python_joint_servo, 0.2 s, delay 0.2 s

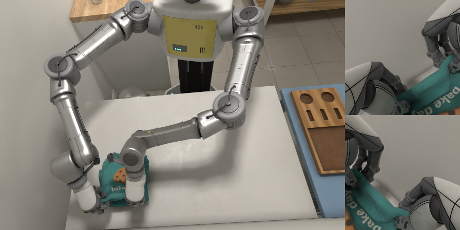R joints 82 51 -85 73 97 -41 10, 822 -218 98, -5 9 -99, 87 49 0, 1, tips 18 46 132, 25 63 136, 7 64 136, -12 57 131. L joints 88 15 -86 70 54 -72 97, 778 -104 98, 2 -9 -100, -97 -23 0, 1, tips 18 -48 132, 27 -65 136, 7 -65 136, -11 -58 132. Torso joints 650. Base. Camera 809 121 938, -42 -16 -89, -21 97 -8
right.servo_j([1.429, 0.885, -1.478, 1.274, 1.685, -0.707, 0.177])
right.gripper.move(0.001)
right.move_thumb(0.018, 0.046, 0.132)
right.move_index(0.025, 0.063, 0.136)
right.move_middle(0.007, 0.064, 0.136)
right.move_ring(-0.012, 0.057, 0.131)
left.servo_j([1.539, 0.269, -1.498, 1.220, 0.935, -1.253, 1.694])
left.gripper.move(0.001)
left.move_thumb(0.018, -0.048, 0.132)
left.move_index(0.027, -0.065, 0.136)
left.move_middle(0.007, -0.065, 0.136)
left.move_ring(-0.011, -0.058, 0.132)
torso.move(0.650)
base.move(0.000, 0.000, 0.000)

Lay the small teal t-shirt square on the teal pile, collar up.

right.servo_j([1.415, 0.830, -1.461, 1.184, 1.701, -0.713, 0.126])
right.gripper.move(0.000)
right.move_thumb(0.023, 0.083, 0.110)
right.move_index(0.021, 0.036, 0.123)
right.move_middle(0.006, 0.048, 0.128)
right.move_ring(-0.011, 0.056, 0.131)
left.servo_j([1.525, 0.252, -1.504, 1.158, 0.930, -1.215, 1.663])
left.gripper.move(0.000)
left.move_thumb(0.023, -0.083, 0.111)
left.move_index(0.021, -0.037, 0.123)
left.move_middle(0.005, -0.050, 0.129)
left.move_ring(-0.011, -0.057, 0.131)
